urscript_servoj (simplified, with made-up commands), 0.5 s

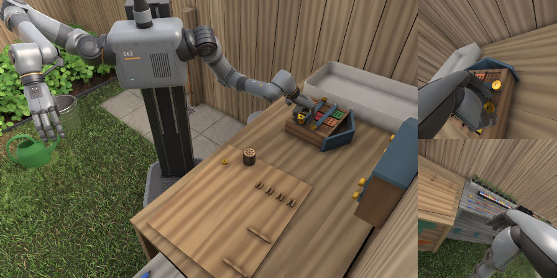R joints 51 126 -34 143 108 -46 28, 451 -260 354, 0 1 -100, 94 34 1, 96, tips 17 -13 122, 29 106 123, 6 107 125, -18 107 121. L joints -30 19 38 125 3 -91 61, 213 629 102, 2 -1 -100, 3 -100 1, 33, tips 17 -22 123, 26 -72 125, 6 -72 125, -13 -40 67. Torso joints 662. Base. Camera 1196 233 946, -73 -1 -68, 3 100 -5
right: servoj([0.8921, 2.1967, -0.5891, 2.5014, 1.8920, -0.8034, 0.4933])
right: rq_move(0)
right: set_thumb([0.017, -0.013, 0.122])
right: set_index([0.029, 0.106, 0.123])
right: set_middle([0.006, 0.107, 0.125])
right: set_ring([-0.018, 0.107, 0.121])
left: servoj([-0.5211, 0.3312, 0.6655, 2.1862, 0.0517, -1.5924, 1.0574])
left: rq_move(168)
left: set_thumb([0.017, -0.022, 0.123])
left: set_index([0.026, -0.072, 0.125])
left: set_middle([0.006, -0.072, 0.125])
left: set_ring([-0.013, -0.040, 0.067])
set_torso([0.662])
set_base([0.000, 0.000, 0.0000])

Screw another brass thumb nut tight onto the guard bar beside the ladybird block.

right: servoj([0.8929, 2.1980, -0.5899, 2.5015, 1.8940, -0.8027, 0.4920])
left: servoj([-0.3275, 0.3468, 0.6399, 2.0533, -0.1639, -1.8786, 1.3574])
left: rq_move(167)
left: set_thumb([0.017, -0.021, 0.124])
left: set_index([0.025, -0.072, 0.125])
left: set_middle([0.006, -0.071, 0.125])
set_base([0.000, 0.000, 0.0002])
